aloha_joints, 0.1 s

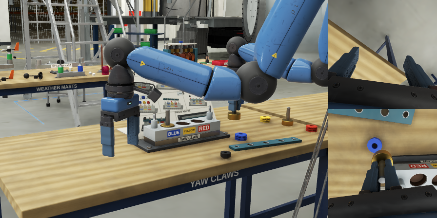R joints 5 1 108 0 -108 16, 432 -246 125, -1 -1 -100, 35 94 -1, 15. L joints 25 17 91 0 -108 -25, 490 408 149, 0 0 -100, 0 100 0, 94. Torso joints 834. Base. Camera -67 1210 463, 47 -85 -22, -88 -48 1
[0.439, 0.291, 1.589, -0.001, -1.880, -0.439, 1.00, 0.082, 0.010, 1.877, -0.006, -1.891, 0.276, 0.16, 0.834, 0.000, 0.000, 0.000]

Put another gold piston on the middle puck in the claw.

[0.440, 0.290, 1.589, 0.000, -1.880, -0.440, 1.00, -0.024, 0.112, 1.793, 0.002, -1.905, 0.394, 0.00, 0.834, 0.000, 0.000, 0.000]
